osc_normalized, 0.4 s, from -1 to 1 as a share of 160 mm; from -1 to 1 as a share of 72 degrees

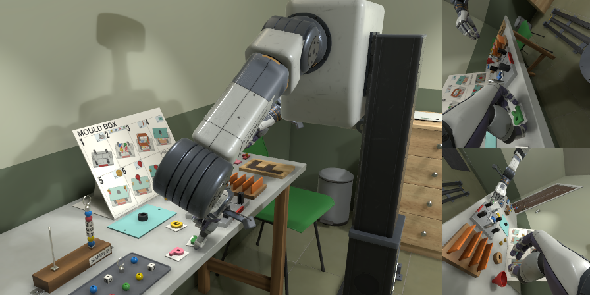R 394 -287 155, 50 27 -83, 5 94 33, 15, tips 15 32 125, 24 61 125, 6 62 125, -10 40 66, -22 39 60. L 310 167 14, 41 10 -91, -23 97 0, 29, tips 14 -16 124, 15 -77 125, 7 -43 74, -10 -40 66, -21 -39 60. Base. Camera -198 970 574, 46 -83 -30, -87 -49 1

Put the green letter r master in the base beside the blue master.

[0.000, 0.000, 0.000, 0.000, 0.000, 0.000, 0.69, 0.000, 0.000, 0.000, 0.000, 0.000, 0.000, 0.000, 0.000, 0.000, 0.000, 0.000, 0.000, 0.000, 0.000, 0.000, 0.001, -0.003, 0.018, 0.000, 0.000, 0.000, 0.66, -0.004, -0.047, 0.000, -0.001, 0.053, 0.000, 0.000, 0.000, 0.000, 0.000, 0.000, 0.000, 0.000, 0.000, 0.000, 0.000, 0.000, 0.000]
